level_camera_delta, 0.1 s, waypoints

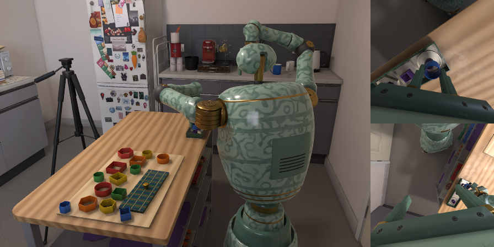R 333 302 1511, 0 100 0, -93 0 -37, 110. L 44 622 1583, 0 100 -1, -85 0 -53, 36. Base. Camera 695, -1 36 93, 100 2 0

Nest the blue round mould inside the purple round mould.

R500500499500500500500 L505501508502501500494 B500500500
